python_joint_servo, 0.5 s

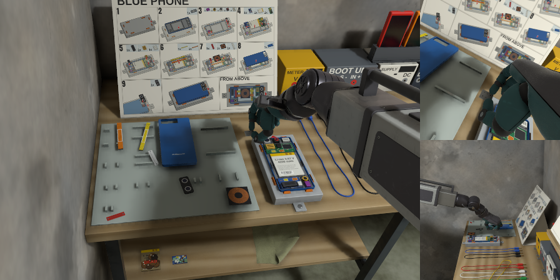R joints 64 76 74 19 -39 -4, 394 -554 53, 25 11 -96, 41 -91 0, 0, tips 18 35 104, 19 60 104, 7 33 76, -8 29 69, -17 31 61. Torso joints 680. Base. Camera 356 107 588, 15 -74 -65, -97 -25 6
arm.servo_j([1.114, 1.318, 0.074, 0.325, -0.674, -0.064])
arm.gripper.move(0.000)
arm.move_thumb(0.018, 0.035, 0.104)
arm.move_index(0.019, 0.060, 0.104)
arm.move_middle(0.007, 0.033, 0.076)
arm.move_ring(-0.008, 0.029, 0.069)
arm.move_little(-0.017, 0.031, 0.061)
torso.move(0.680)
base.move(0.000, 0.000, 0.000)

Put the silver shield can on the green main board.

arm.servo_j([1.275, 1.303, 0.060, 0.443, -0.720, -0.276])
arm.move_thumb(0.018, 0.035, 0.103)
arm.move_index(0.020, 0.057, 0.102)
arm.move_ring(-0.008, 0.029, 0.068)
arm.move_little(-0.016, 0.031, 0.062)
